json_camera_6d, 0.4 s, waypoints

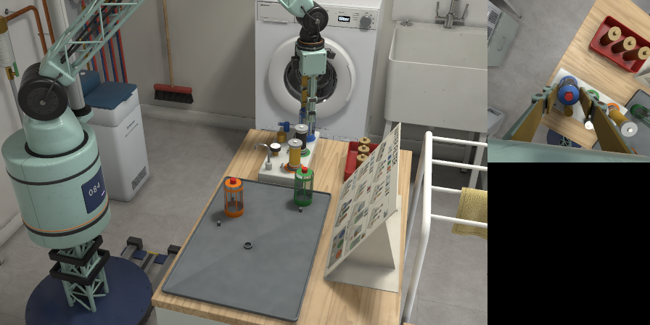R 225 -179 1864, 3 83 55, 13 54 -83, 57. Base. Camera 1035, -2 -83 -55
{"arm": {"position": [0.225, -0.179, 1.864], "rotation": [0.991, -0.096, 0.090, 0.128, 0.545, -0.829], "gripper": 0.057}, "base": [0.000, 0.000, 0.000]}

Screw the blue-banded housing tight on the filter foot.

{"arm": {"position": [0.224, -0.180, 1.864], "rotation": [0.861, 0.271, -0.431, -0.509, 0.487, -0.710], "gripper": 0.048}, "base": [0.000, 0.000, 0.000]}
